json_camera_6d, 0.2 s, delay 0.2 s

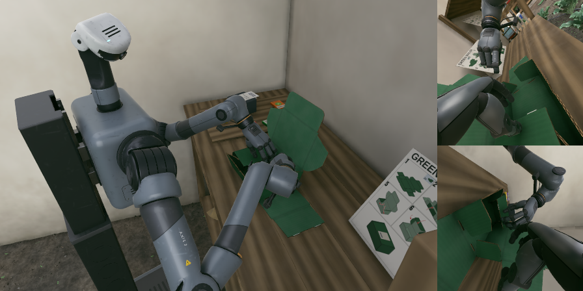R 241 95 1004, 65 29 71, -41 -65 64, 33, tips 17 13 110, 27 80 112, 6 44 75, -13 40 67. L 159 48 1137, 27 75 61, -60 -37 71, 42, tips 17 -16 125, 26 -75 125, 6 -74 125, -15 -74 121. Base. Camera 1613, -6 -82 -57
{"right": {"position": [0.241, 0.095, 1.004], "rotation": [-0.642, 0.705, 0.301, -0.413, -0.649, 0.639], "gripper": 0.033, "thumb": [0.017, 0.013, 0.110], "index": [0.027, 0.080, 0.112], "middle": [0.006, 0.044, 0.075], "ring": [-0.013, 0.040, 0.067]}, "left": {"position": [0.159, 0.048, 1.137], "rotation": [-0.755, 0.555, -0.348, -0.599, -0.368, 0.712], "gripper": 0.042, "thumb": [0.017, -0.016, 0.125], "index": [0.026, -0.075, 0.125], "middle": [0.006, -0.074, 0.125], "ring": [-0.015, -0.074, 0.121]}, "base": [0.000, 0.000, 0.000]}

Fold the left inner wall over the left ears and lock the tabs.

{"right": {"position": [0.253, 0.089, 1.024], "rotation": [-0.761, 0.588, 0.275, -0.285, -0.683, 0.672], "gripper": 0.025, "thumb": [0.017, 0.018, 0.108], "index": [0.027, 0.075, 0.109], "middle": [0.006, 0.044, 0.074], "ring": [-0.013, 0.040, 0.066]}, "left": {"position": [0.161, 0.053, 1.145], "rotation": [-0.757, 0.552, -0.351, -0.598, -0.367, 0.713], "gripper": 0.052, "thumb": [0.021, -0.006, 0.124], "index": [0.026, -0.075, 0.125], "middle": [0.006, -0.074, 0.125], "ring": [-0.015, -0.074, 0.121]}, "base": [0.000, 0.000, 0.000]}
